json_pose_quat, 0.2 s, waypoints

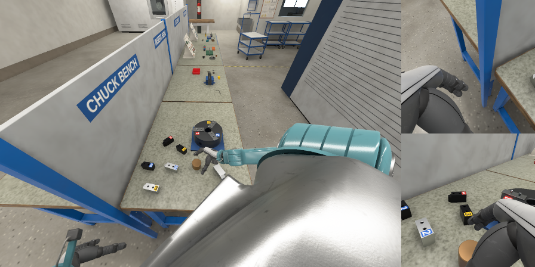R 343 -315 121, 28 54 -79, 89 -45 0, 96, tips 15 -12 123, 21 105 124, 4 106 125. L 287 118 229, -3 -55 -84, -68 -60 42, 96, tips 15 12 123, 21 -106 124, 4 -106 125. Base. Head -45 47. Camera 72 -56 744, 49 -48 -73, -70 -71 0
{"right": {"position": [0.343, -0.315, 0.121], "rotation": [0.167, -0.807, -0.496, -0.274], "gripper": 0.096, "thumb": [0.015, -0.012, 0.123], "index": [0.021, 0.105, 0.124], "middle": [0.004, 0.106, 0.125]}, "left": {"position": [0.287, 0.118, 0.229], "rotation": [0.272, 0.889, -0.356, 0.091], "gripper": 0.096, "thumb": [0.015, 0.012, 0.123], "index": [0.021, -0.106, 0.124], "middle": [0.004, -0.106, 0.125]}, "base": [0.000, 0.000, 0.000], "head": [-0.782, 0.814]}

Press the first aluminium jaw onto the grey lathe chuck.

{"right": {"position": [0.312, -0.359, 0.108], "rotation": [0.189, -0.784, -0.518, -0.285], "index": [0.021, 0.106, 0.124]}, "left": {"rotation": [0.272, 0.890, -0.356, 0.091]}, "head": [-0.780, 0.815]}
